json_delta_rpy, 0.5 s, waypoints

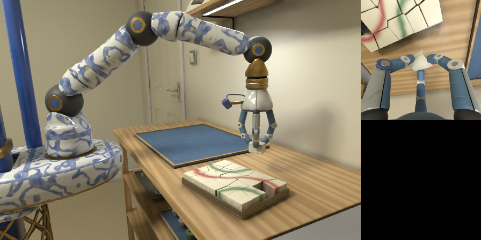R 547 -330 100, 0 0 -100, 67 74 0, 30, tips 0 -23 146, 20 11 146, -20 12 146. Base. Camera 64 -881 310, 40 89 -19, 91 -42 -4

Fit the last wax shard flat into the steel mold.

{"arm": {"position": {"x": -76.8, "y": -109.3, "z": -9.4}, "rotation": {"roll": -0.4, "pitch": 0.0, "yaw": -14.5}, "grip": 0.11, "thumb": {"thumb_x": 0.0, "thumb_y": 6.5, "thumb_z": -2.5}, "index": {"index_x": -7.4, "index_y": -3.8, "index_z": -3.2}, "middle": {"middle_x": 7.8, "middle_y": -4.7, "middle_z": -3.3}}}
